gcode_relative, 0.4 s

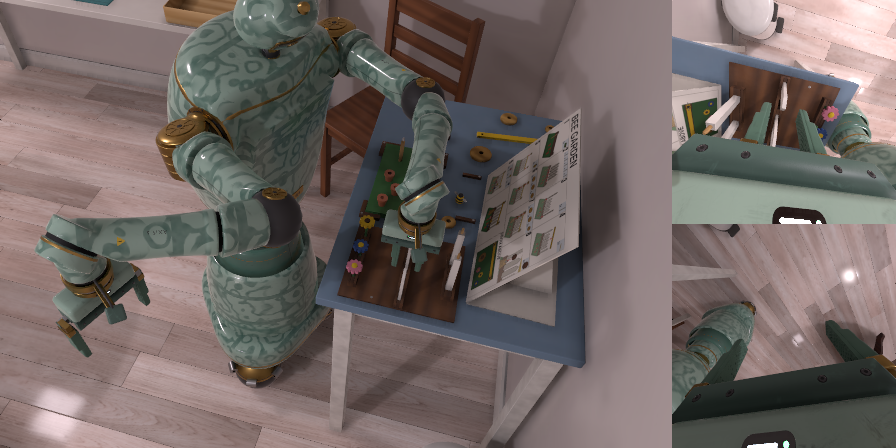R 242 -566 227, 0 0 -100, 0 -100 0, 110. L 533 -103 139, -1 0 -100, -93 -36 1, 36. Base. Camera 799 -743 1038, -37 54 -76, 80 59 3

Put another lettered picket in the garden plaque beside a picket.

T2 G91 G1 X0.0 Y-0.9 Z-3.9
